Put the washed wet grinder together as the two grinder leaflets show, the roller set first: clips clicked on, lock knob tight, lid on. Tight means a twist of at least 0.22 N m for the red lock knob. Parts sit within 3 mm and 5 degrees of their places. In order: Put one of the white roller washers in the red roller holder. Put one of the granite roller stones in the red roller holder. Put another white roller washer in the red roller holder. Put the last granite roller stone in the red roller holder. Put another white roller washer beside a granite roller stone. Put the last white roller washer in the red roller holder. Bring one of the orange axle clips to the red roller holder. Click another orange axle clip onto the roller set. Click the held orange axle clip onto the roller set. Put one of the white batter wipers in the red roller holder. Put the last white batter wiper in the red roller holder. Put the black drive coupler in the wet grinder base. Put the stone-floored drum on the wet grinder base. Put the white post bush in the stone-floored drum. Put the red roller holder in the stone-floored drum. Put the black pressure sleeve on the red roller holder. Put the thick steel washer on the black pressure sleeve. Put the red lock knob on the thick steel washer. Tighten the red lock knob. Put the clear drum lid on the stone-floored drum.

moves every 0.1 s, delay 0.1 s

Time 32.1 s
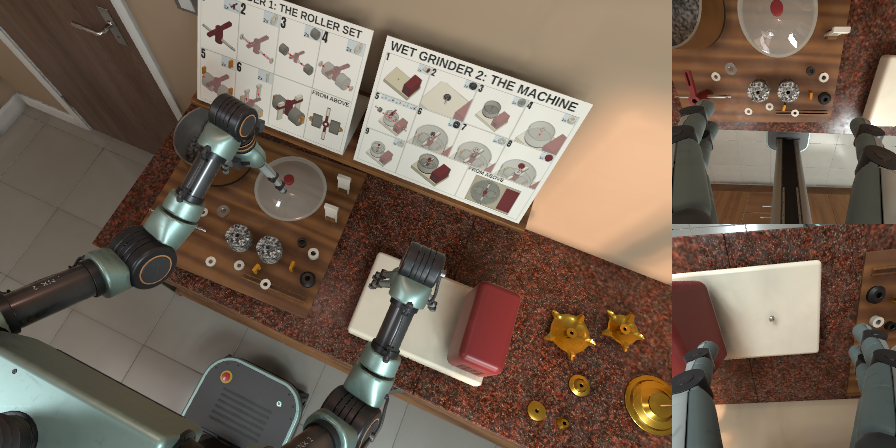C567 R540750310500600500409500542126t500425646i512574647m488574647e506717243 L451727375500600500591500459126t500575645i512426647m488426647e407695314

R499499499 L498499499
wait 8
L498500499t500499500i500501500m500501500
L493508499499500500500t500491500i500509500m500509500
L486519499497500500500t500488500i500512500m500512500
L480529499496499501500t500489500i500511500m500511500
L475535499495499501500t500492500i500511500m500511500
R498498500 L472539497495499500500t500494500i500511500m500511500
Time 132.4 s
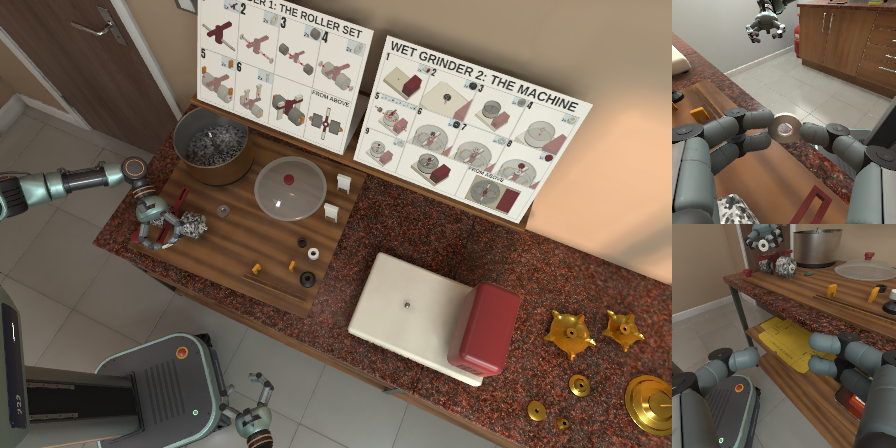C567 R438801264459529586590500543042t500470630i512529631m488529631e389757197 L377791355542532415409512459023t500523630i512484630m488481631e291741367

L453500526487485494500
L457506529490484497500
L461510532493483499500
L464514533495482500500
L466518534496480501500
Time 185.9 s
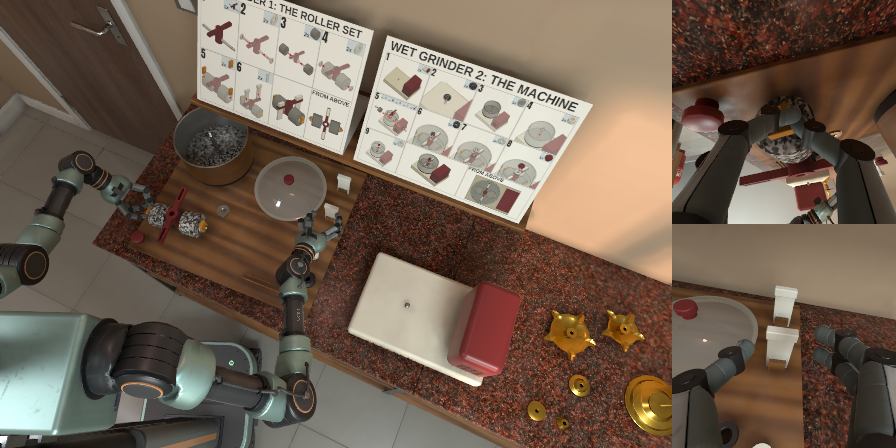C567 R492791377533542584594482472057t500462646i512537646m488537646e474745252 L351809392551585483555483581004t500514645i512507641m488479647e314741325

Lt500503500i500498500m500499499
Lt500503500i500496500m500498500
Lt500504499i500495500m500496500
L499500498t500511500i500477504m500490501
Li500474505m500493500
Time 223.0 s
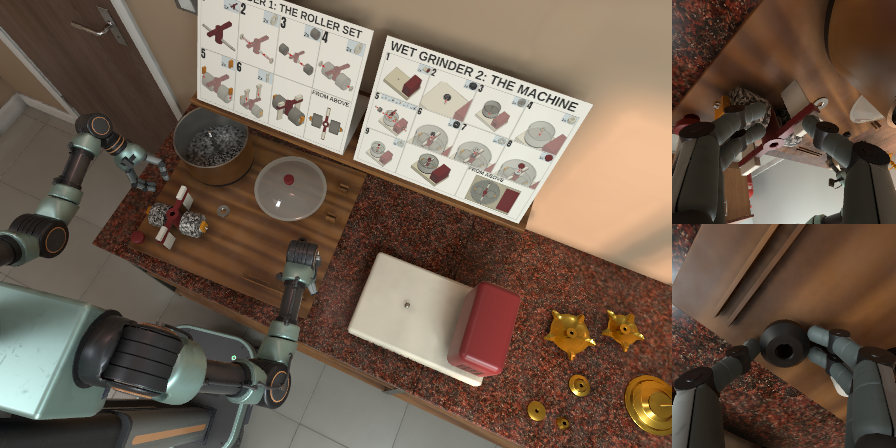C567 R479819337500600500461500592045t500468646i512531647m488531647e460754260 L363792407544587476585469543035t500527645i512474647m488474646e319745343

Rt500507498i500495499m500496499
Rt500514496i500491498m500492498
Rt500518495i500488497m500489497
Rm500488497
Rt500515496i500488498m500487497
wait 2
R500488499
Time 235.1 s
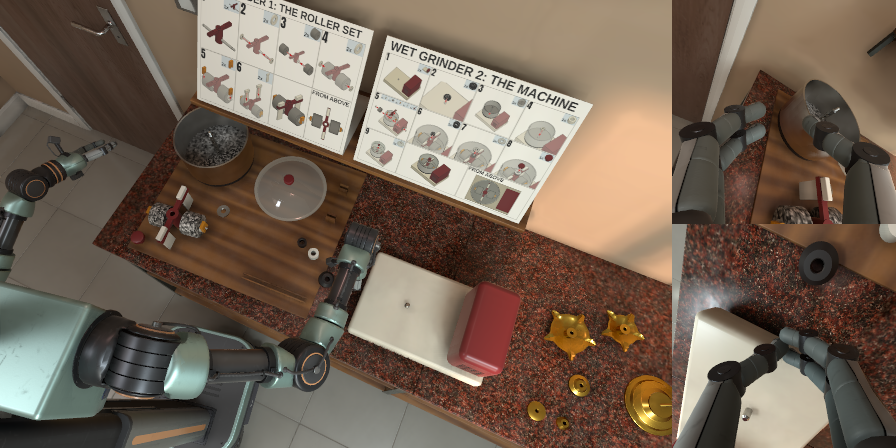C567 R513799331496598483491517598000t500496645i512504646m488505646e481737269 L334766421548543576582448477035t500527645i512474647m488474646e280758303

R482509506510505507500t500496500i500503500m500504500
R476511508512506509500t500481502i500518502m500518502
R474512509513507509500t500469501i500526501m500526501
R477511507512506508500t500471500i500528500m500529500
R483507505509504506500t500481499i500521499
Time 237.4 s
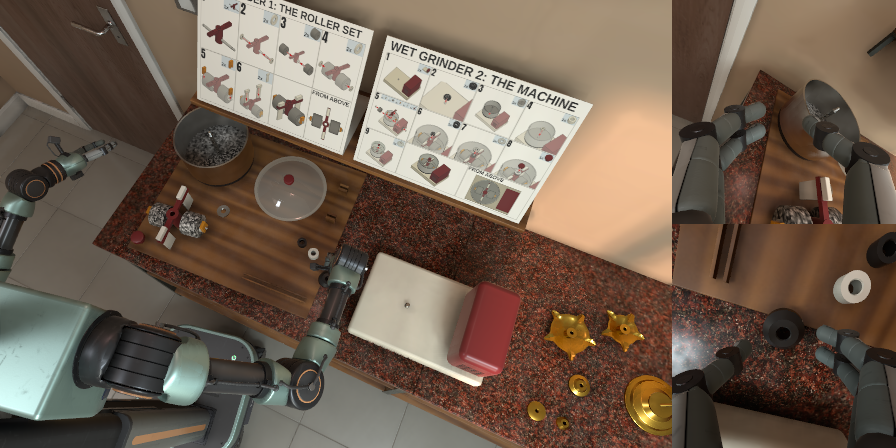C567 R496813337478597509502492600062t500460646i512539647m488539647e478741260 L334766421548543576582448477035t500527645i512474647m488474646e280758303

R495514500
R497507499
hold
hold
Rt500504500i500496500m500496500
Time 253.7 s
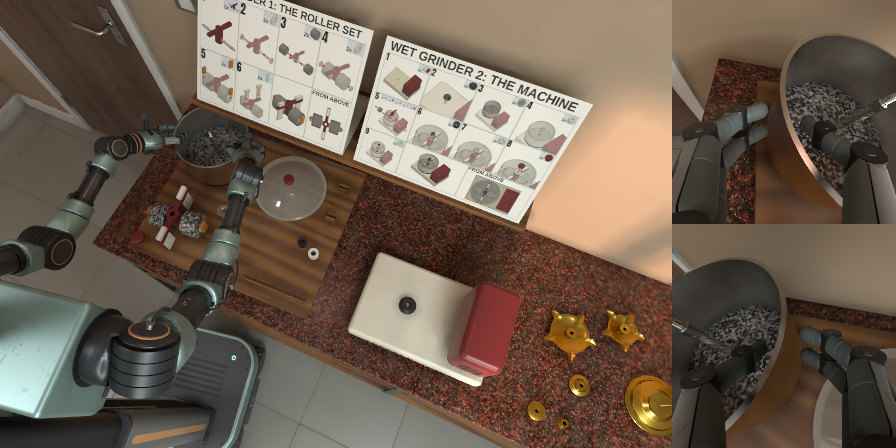C567 R429792439482561577597523505031t500475645i512523647m488524647e426747315 L372792451549560563586478455031t500525645i512477647m488477647e322749337

L501498499
hold
hold
hold
Rt500505500i500495500m500495500 Lt500496500i500505500m500506500
hold
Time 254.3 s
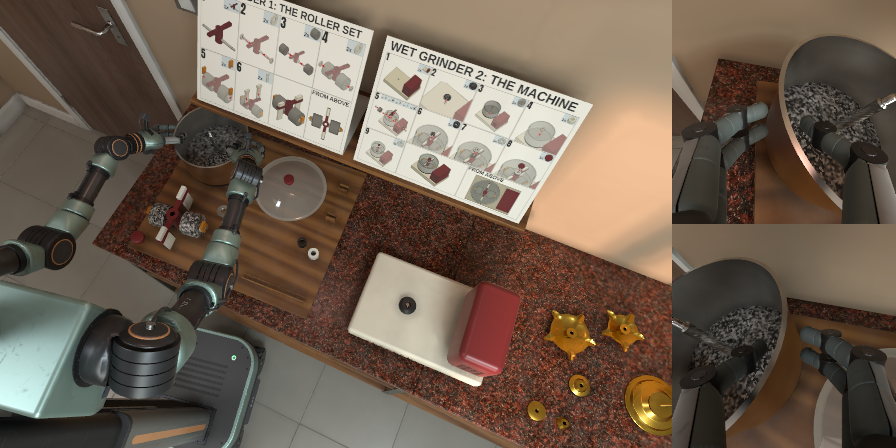C567 R428792438482561577597523505031t500475645i512523647m488524647e426747315 L372792451549560563586478455031t500525645i512477647m488477647e323749337

Rt500505500i500495500m500495500 Lt500496500i500505500m500506500
Rt500505500i500495500m500495500 Lt500496500i500505500m500506500
Rt500505500i500495500m500495500 Lt500496500i500505500m500506500
Rt500505500i500495500m500495500 Lt500496500i500505500m500506500
Rt500505500i500495500m500495500 Lt500496501i500505500m500506500
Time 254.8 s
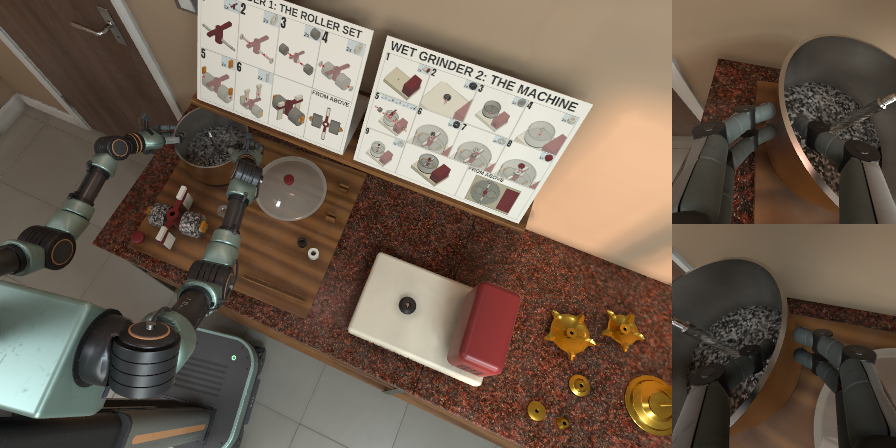C567 R428792438482561577597523505015t500484645i512515647m488516647e426747315 L372792451549560563586478455015t500518645i512485647m488486647e323749337

Rt500505500i500495500m500495500 Lt500496500i500505500m500501499
Rt500505500i500495500m500495500 Lt500495500i500505500m500500499
Rt500505500i500499500m500499500 Lt500495500i500501500
Rt500505500 Lt500495500
Rt500505500 Lt500495500
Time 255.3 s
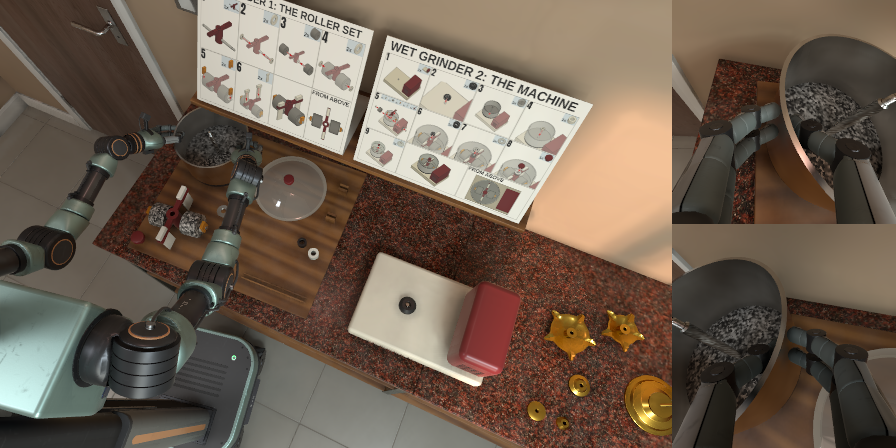C567 R429792438482561577597522505003t500491645i512511647m488511647e426747315 L372792451548560563586478455006t500511646i512488647m488487647e323749337

Rt500509495i500489496m500490496 Lt500495500
Rt500519488i500480491m500480491 Lt500494497i500508497m500506498
Rt500526481i500474486m500474486 Lt500484491i500516493m500514494
Rt500526482i500476487m500476488 Lt500476483i500524488m500522489
Lt500475482i500525487m500522489
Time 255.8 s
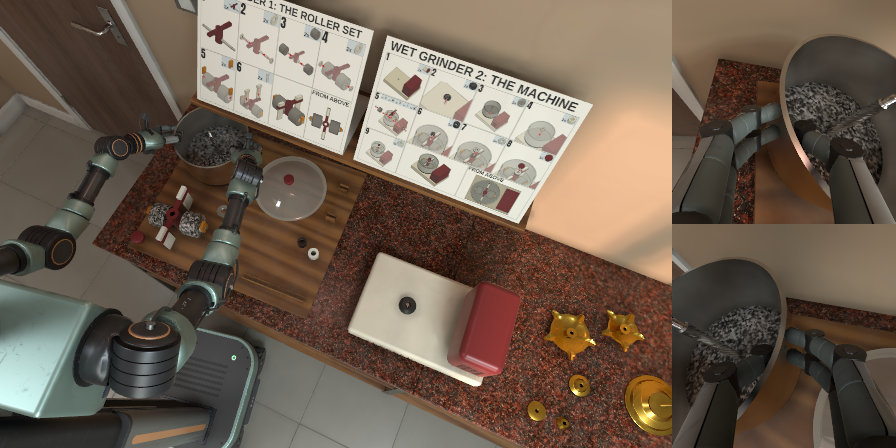C567 R429792439482561577597522505000t500494644i512509646m488509646e426747315 L372792451548560563586478455000t500506644i512490646m488489646e323749337

Lt500474483
Ri500477488 Li500524488
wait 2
R499490497500500500500 L500490497500501500500
R500481495 L501481496500502500500
R501471490501502500500 L502471494501503499500
R501465482502504500500 L504465489501504499500
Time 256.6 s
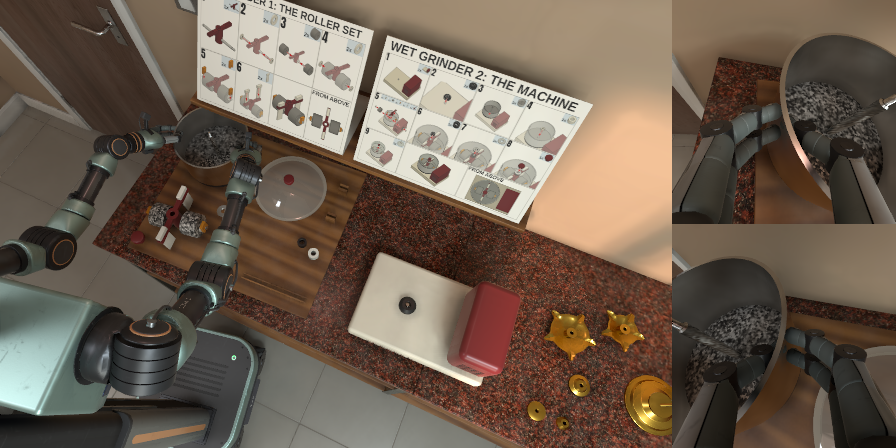C567 R429791438483562577597522504000t500494644i512509646m488509646e425748313 L372791450548561562586478454000t500505644i512490646m488490645e323749336

R503461473501505500500 L506462483500506499500
R505461470501505500500 L509462482500507499500
R507464472501505500500 L511465483501506500500
R508467475501505501500 L512467484501506500500
R507468482501503501500 L509469487
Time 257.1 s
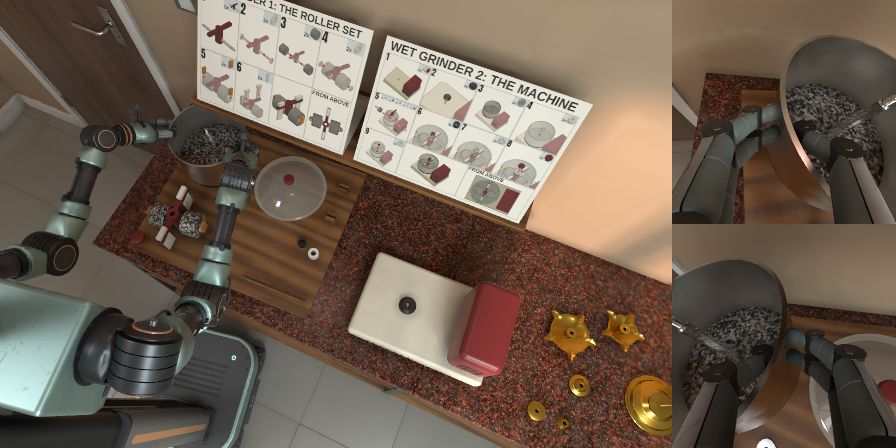C567 R431774426490562578598522495000t500494644i512509646m488509646e420754303 L377774443554561558582478447000t500506644i512490646m488490645e324751333

R505471487 L506471489500502499500
R503474491 L504475491
R501479493 L502480493
R500487496 L500488495
hold
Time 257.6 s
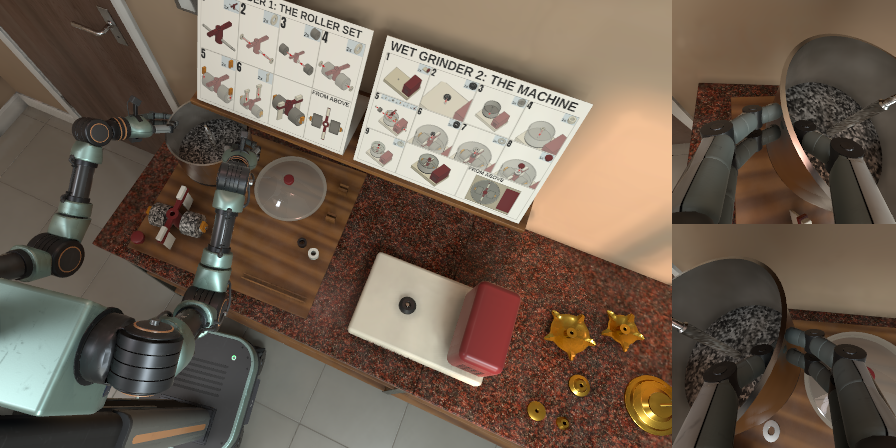C567 R434763420492561579597522492000t500494644i512509646m488509646e421755301 L380762439556561556580478444000t500506644i512490646m488490645e328750332

hold
R499495498
B500500499
B499500492
B498500479
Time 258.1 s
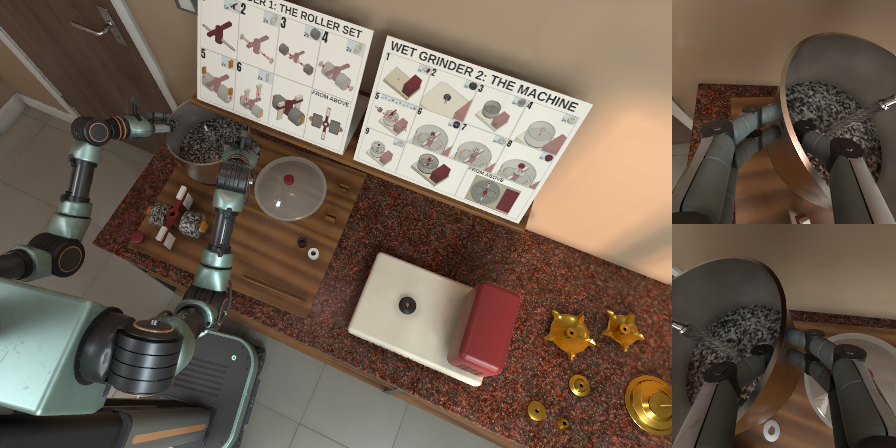C567 R435761420492561579597522492000t500494644i512509646m488509646e421755301 L380761439556561556580478444000t500506644i512490646m488490645e328750332

B496500464
B495499450
B494499440
B494499434
B493500431
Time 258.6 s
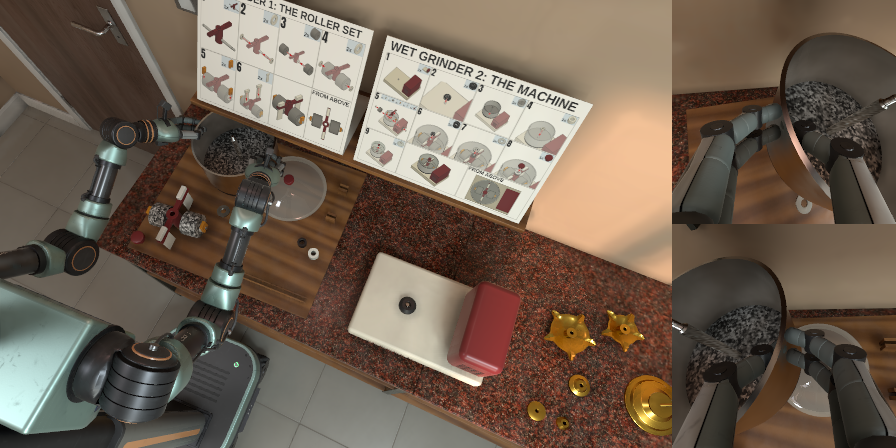C567 R457761405504561579595522478000t500494644i512509646m488509646e426755289 L406761432564561547570478432000t500506644i512490646m488490645e339750334

B493500429
B493500432
L498495497 B494499439
B495499449
R498496498500500500500 B497500461
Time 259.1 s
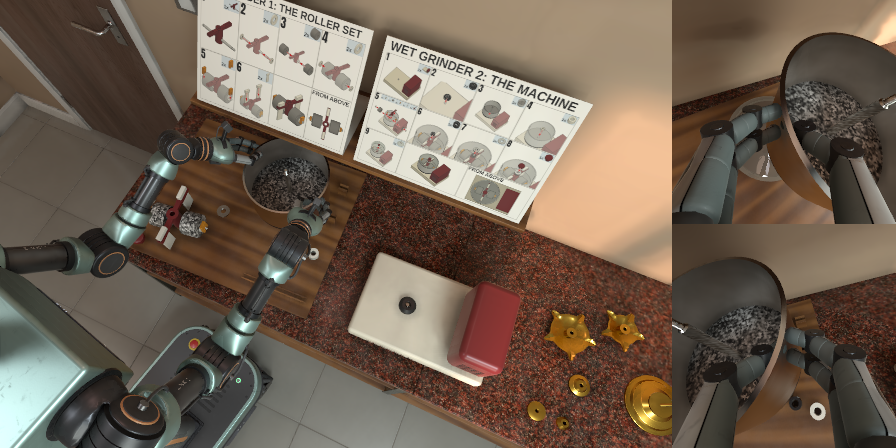C567 R489761371524561575586522454000t500494644i512509646m488509646e430755268 L447761411574561529551478417000t500506644i512490646m488490645e357750334

B498500475
B499500489
B500500491
B501500480
R498495498 B502501465
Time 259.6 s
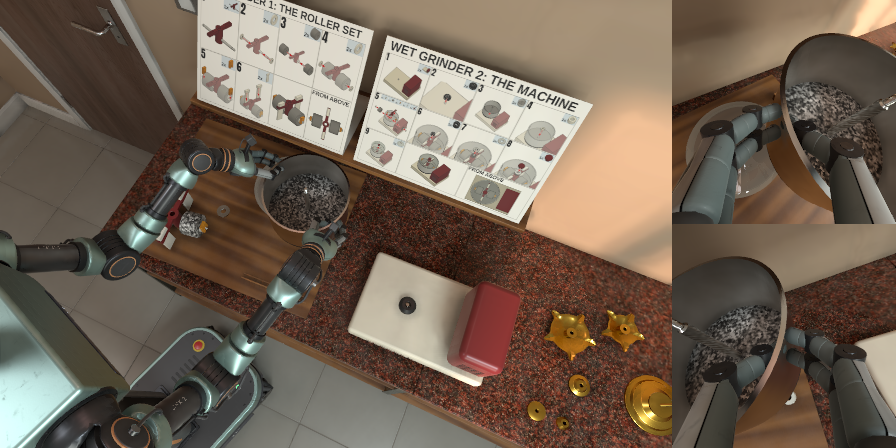C567 R499761358531562572581522446000t500494644i512509646m488509646e430755261 L461761401576561522543478412000t500506644i512490646m488490645e363750333

B502501451
B503501441
B503500433
B503501429
B503501429
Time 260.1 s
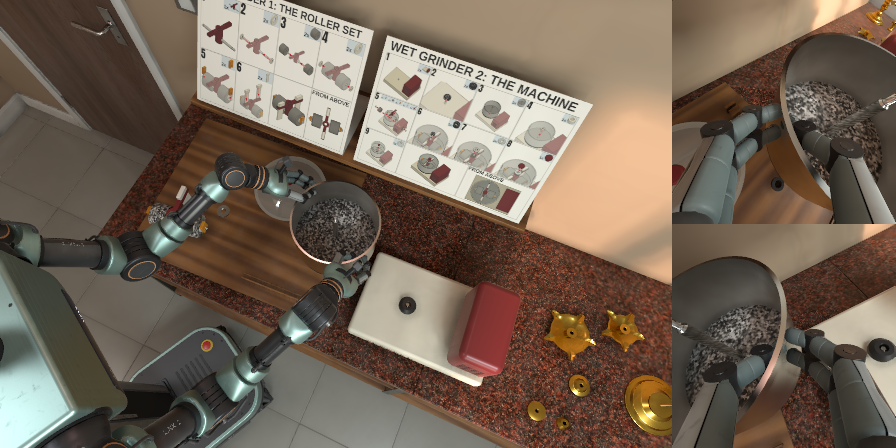C567 R514761335543562566571522433000t500494644i512509646m488509646e430755248 L483761384579561509528478407000t500506644i512490646m488490645e379750332

B503501432
B503501441
B502501451
B502501461
B501500476
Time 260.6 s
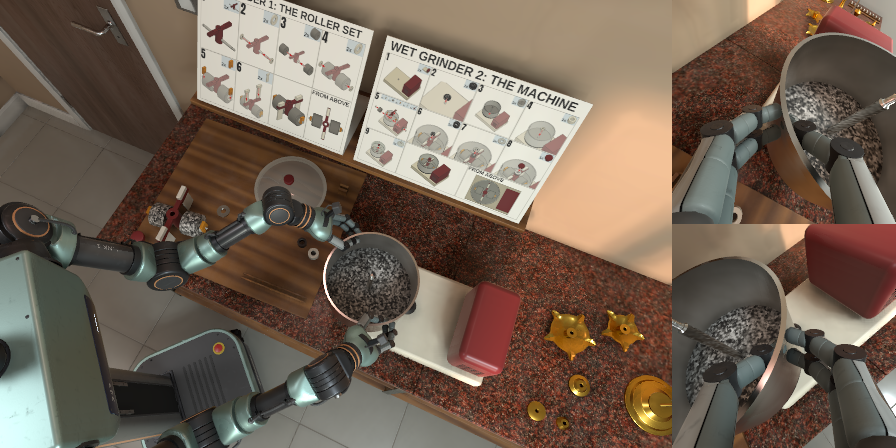C567 R530761294558561553552522418000t500494644i512509646m488509646e427755232 L512761349579561489504478403000t500506644i512490646m488490645e397750326

B500500489
hold
hold
hold
hold
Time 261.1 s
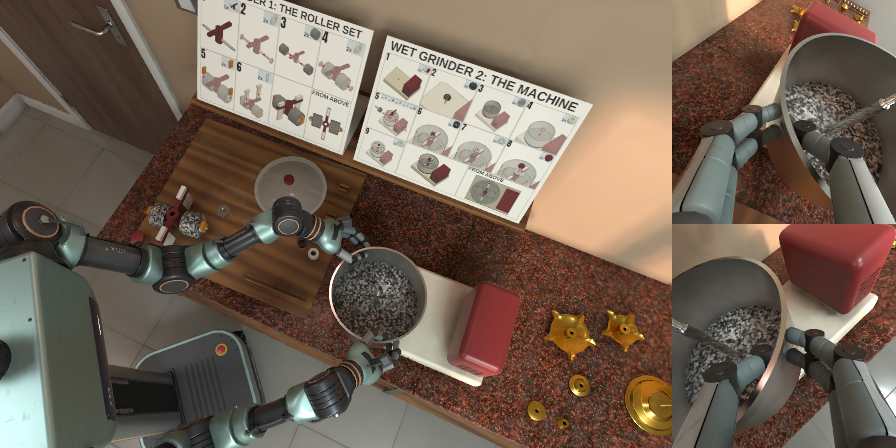C567 R532761284561562550547522415000t500494644i512509646m488509646e426755230 L518761340578561484498478402000t500506644i512490646m488490645e400750324

hold
hold
hold
hold
R506498500500499500500 L504498500500499500500
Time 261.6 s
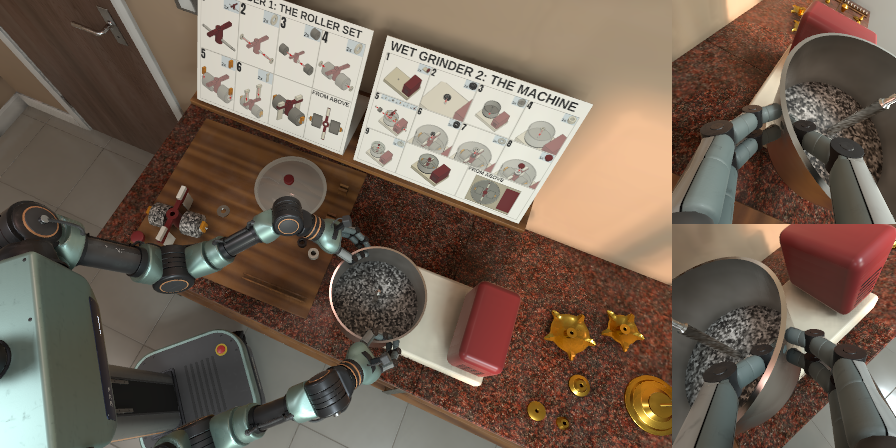C567 R532761284561562550547522415000t500494644i512509646m488509646e426755230 L518761340578561484498478402000t500506644i512490646m488490645e400750324

R517501501 L513501501
R526504502500498500500 L521504501500498500500
R530505503501497500500 L525505502500498499500
R531505502501496499500 L525505502500498499500
R530504502501496499500 L524504502500497499500
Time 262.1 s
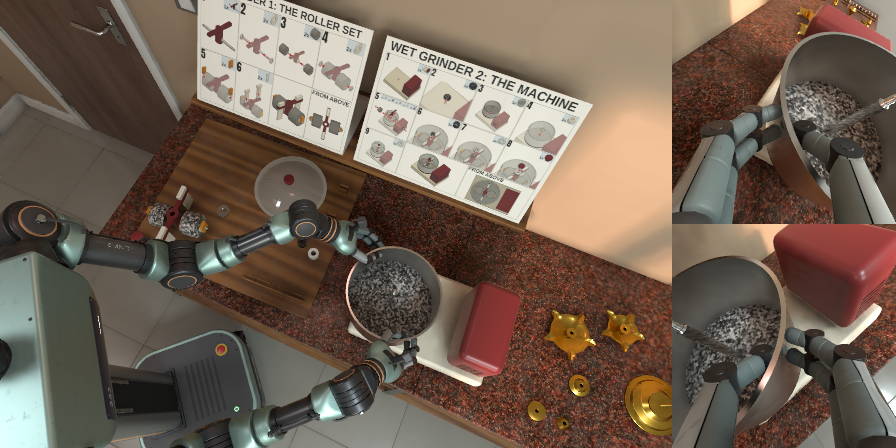C567 R545765286559562551550522416000t500494644i512509646m488509646e436751228 L529765341578561487501478402000t500506644i512490646m488491645e406745326

R526503502 L520503501500497499500
R521501502500498499500 L517502501
R515500501500498499500 L513500501500499499500
R510498501501498499500 L508498501500499499500
R504496500 L502497500
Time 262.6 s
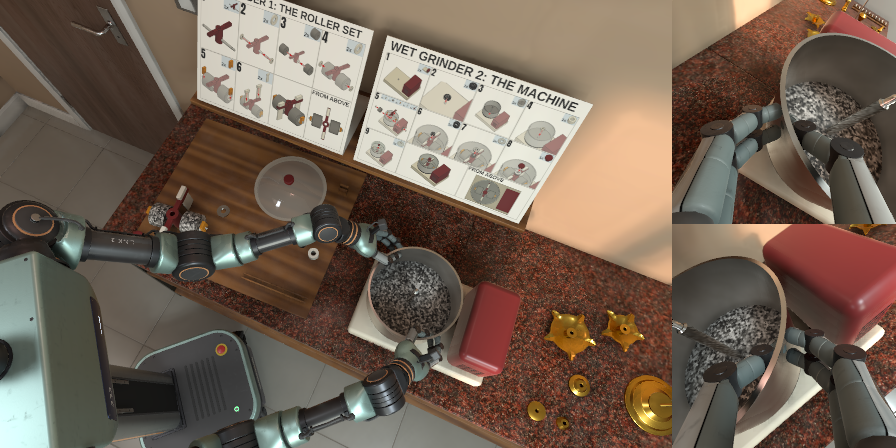C567 R559769288557562554554522418000t500494644i512509646m488509646e449742228 L541769342579561490505478403000t500506644i512490646m488491645e415736328

hold
hold
hold
R496496499 L496495500500500500500
R497498499 L497497500
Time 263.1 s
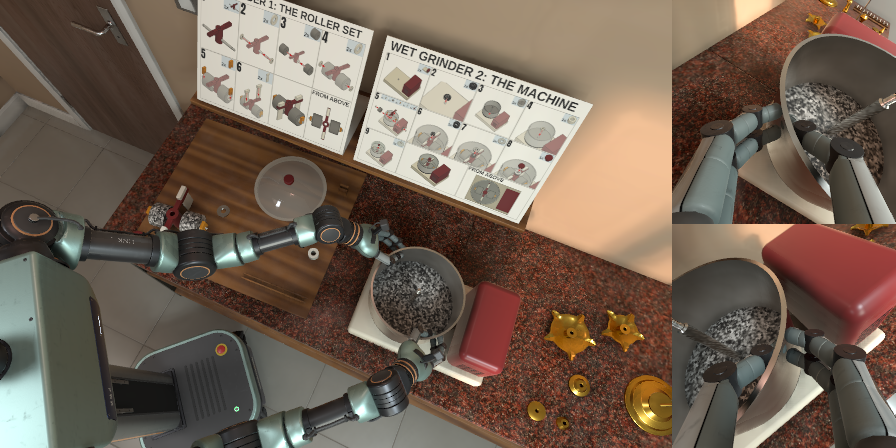C567 R560769288557561554554522419000t500493644i512509646m488509646e451740228 L541770342579561491506478403000t500506644i512490646m488491645e416735328

R497500499 L496499500
R496500499 L496500499
R495500499500500501500i500478489 L495499499
R496500499 L495499499500501500500
R497499499 L496500499
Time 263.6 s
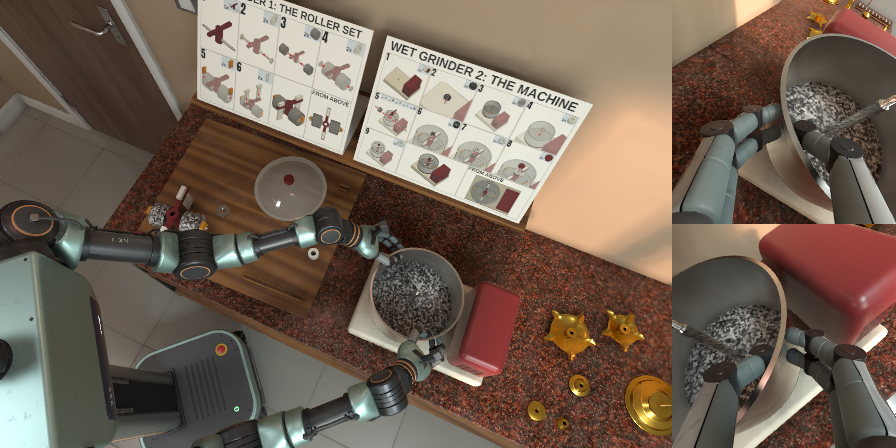C567 R560772288557562554553522418000t500494644i512509646m488509646e451740228 L541772342579561491506478403000t500506644i512491646m488491645e416735328

R496500499501499500500 L497500500500500500500
R496500499 L496499500
R496501499 L496499499
R497500499 L496500499
R496500499 L496500499
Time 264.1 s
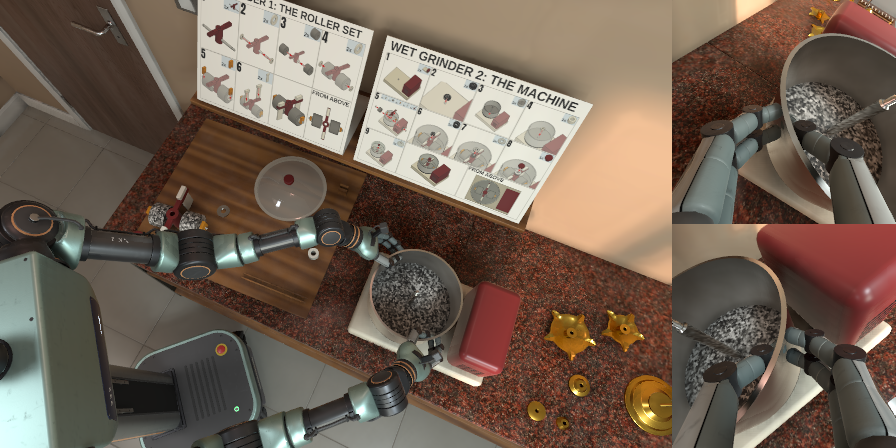C567 R560775288556562555554523419000t500494644i512509646m488509646e451740228 L541775342578562491506478403000t500506644i512491646m488491645e416735329

R497499499 L496500500
R496500499 L496500500
R497500499 L496500499
R496500499 L496500499
R496499499 L496500500
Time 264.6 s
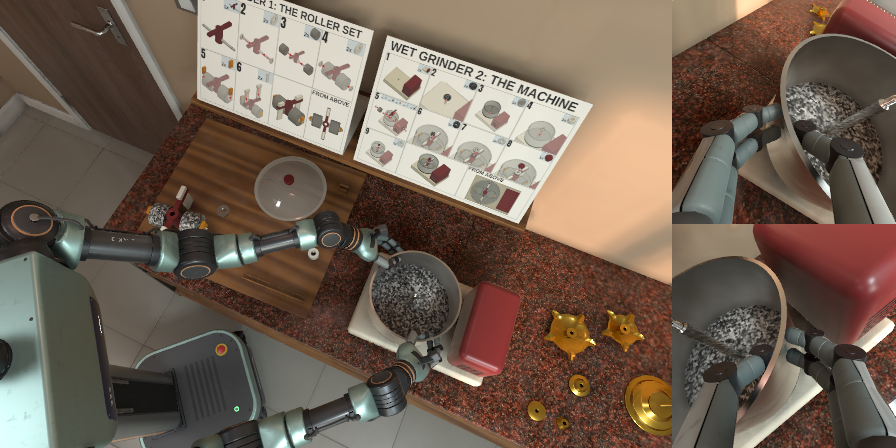C567 R560778288556562555554523419000t500494644i512509646m488509646e451740228 L541777342578562491506478403000t500506644i512491646m488491645e417735329

R496500499 L496500500
R497500499 L496500500
R497500499 L496500499
R497501499 L497500499
hold
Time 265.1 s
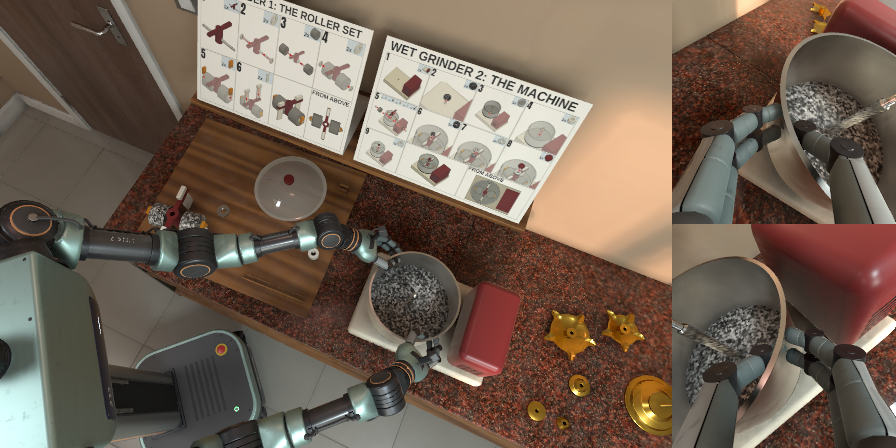C567 R560780288557562555554523419000t500493644i512508646m488509646e451740228 L541780342579561492506478403000t500506644i512491646m488491645e417734329

hold
R497498499 L497497499
R497495499 L497494499500501501500
R498495499 L498494499
R499496499 L499495499
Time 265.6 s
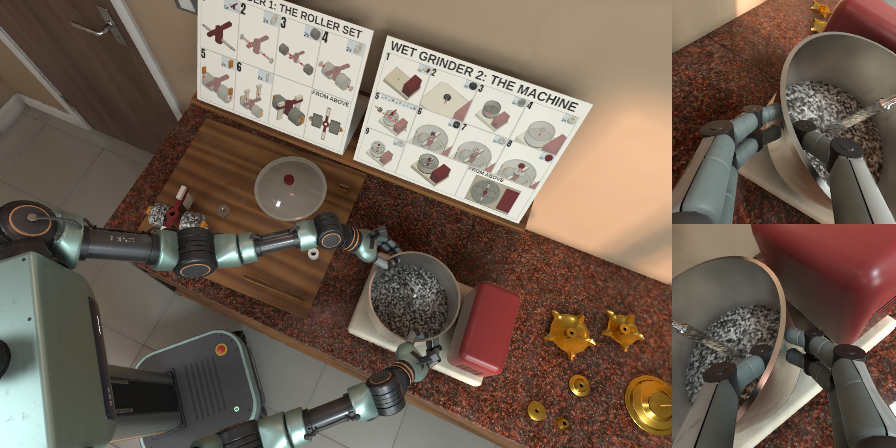C567 R560780288556562555554523419000t500493644i512508646m488508646e451740228 L541780342578562491506479403000t500506644i512491646m488491645e417734329

R499498499 L498497498
R499500499 L498499498
R498501499 L498500499
hold
hold
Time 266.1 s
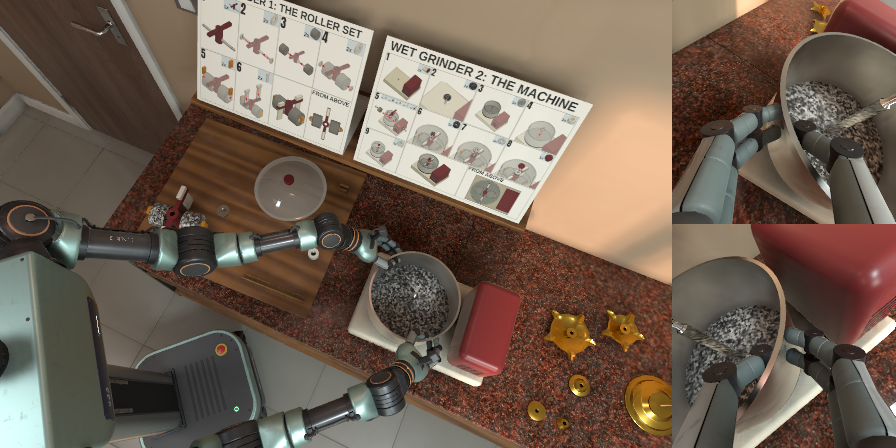C567 R560780288557562555554522419000t500493644i512508646m488508646e451739228 L541780342578562491506479403000t500506644i512491646m488491645e418733330

R498496499500500500500 L498496499500500500500
hold
hold
hold
R497495499500500500500 L497495499
hold
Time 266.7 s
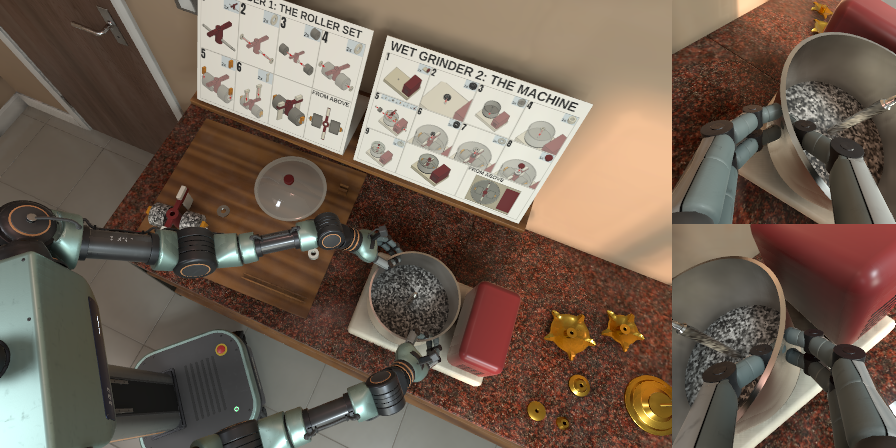C567 R560780288557562554554522419000t500493644i512508646m488508646e451740228 L541780342578562492507479403000t500506644i512491646m488491645e417734329

hold
hold
R498498499t500520488i500485493m500484492 L498498499t500481489i500518492m500514494
Rt500506497i500495498m500495498 Lt500494497i500505498m500504498
Rt500499500i500501500m500501500 L497498499500500500500t500501500i500499500m500499500
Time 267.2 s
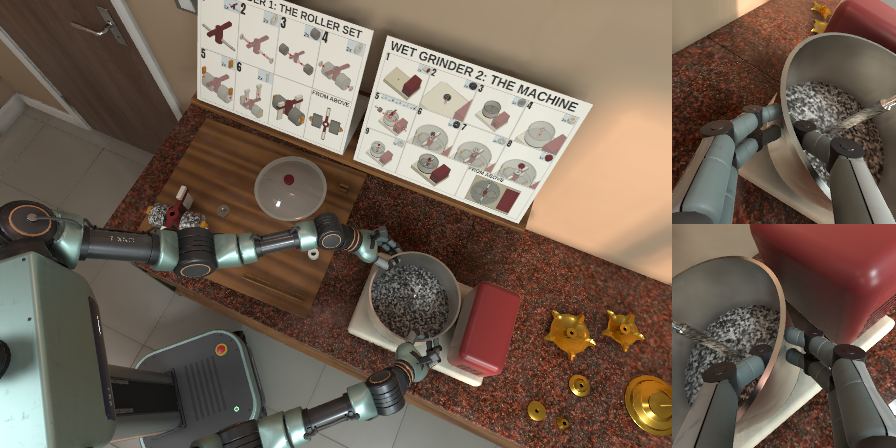C567 R560780287557562554553522418000t500493645i512508646m488508646e451740228 L541780342578562492506479403000t500506644i512490646m488490645e417734329

Rt500498500i500502500m500502500 Lt500502500i500498500m500498500
Rt500497500i500503500m500503500 Lt500503500i500497500m500497500
R498499500t500496500i500504500m500504500 Lt500505500i500496500m500496500
Rt500489500i500510500m500510500 L498499500t500512500i500490499m500489500
Lt500511501i500493500m500492501
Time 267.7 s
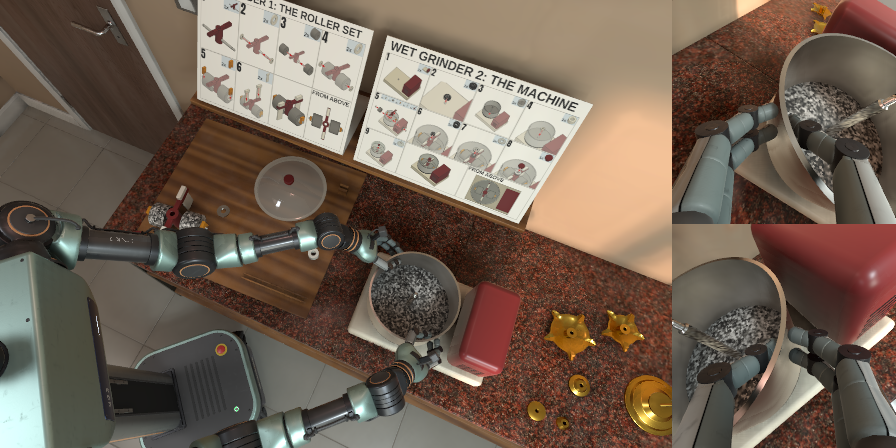C567 R560779287557562554554522419008t500487645i512513646m488513646e451740228 L541779342578562492507479403009t500512645i512485646m488486646e417734329

Rt500493500 Lm500496500
Lt500504500m500499500
R499497500 L498497500
R499491500501499500500t500499500 L498491500500501500500
R499484500 L499484499
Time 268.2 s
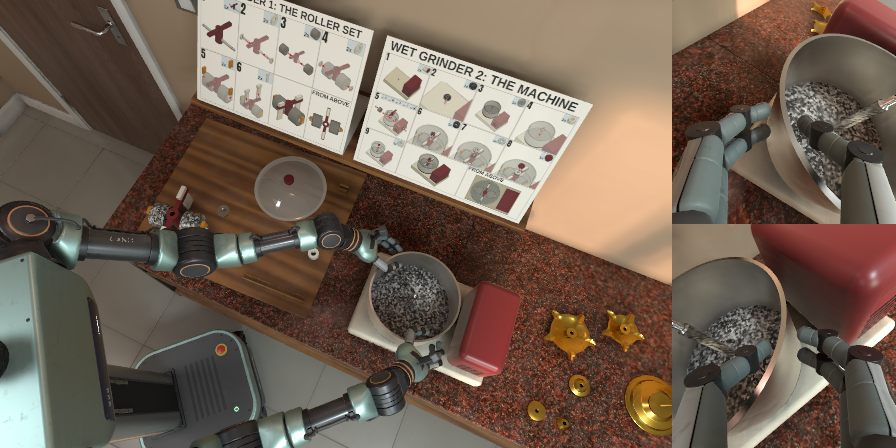C567 R560779288556562555554523419025t500479645i512521646m488521646e451739228 L541779342578562492506479402025t500522645i512480646m488479646e418734329

R499478499 L499477499
R499475499 L498474499
R499478500 L498478499
R499483500 L499484499
R499491500 L499491500
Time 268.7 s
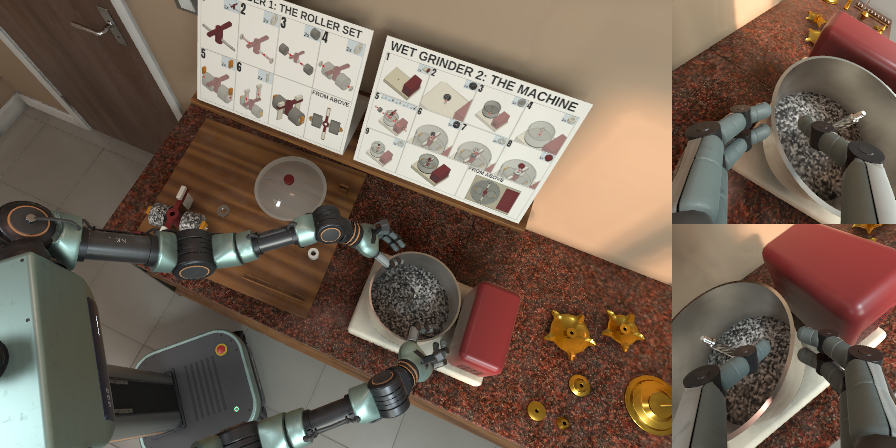C567 R560768288556562555554523419026t500478645i512521646m488521646e452739228 L541768342578562491506479402026t500522645i512480646m488479646e417734328

R499496500
hold
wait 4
R498498501 L498499500
hold
hold
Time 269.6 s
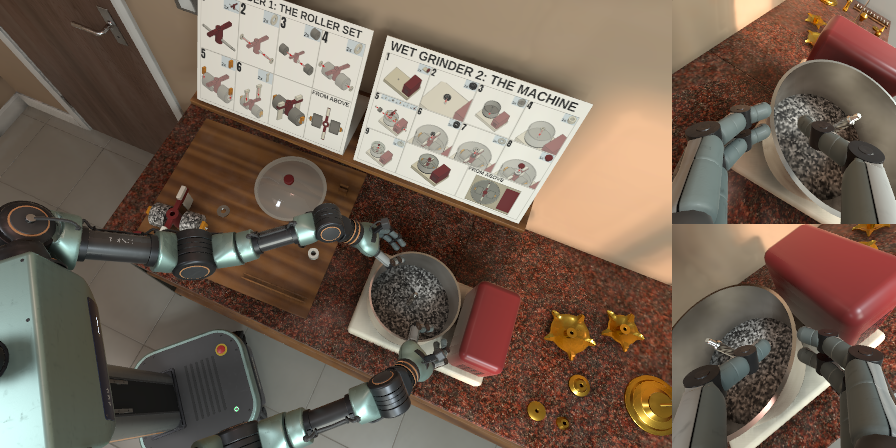C567 R560767288556562555554523419026t500478645i512521646m488521646e452739228 L541767342578562491506479402026t500522645i512480646m488479646e417734328

R498499498499500500500t500499500i500502500m500502500 L498499502
R495499490497499501500t500490500i500510500m500510500 L497500511505500498500
R491500480494498502500 L494503522510500497500
R487501472492497504500 L489511529514501497500
R482503467490496505500 L485520531517502498500
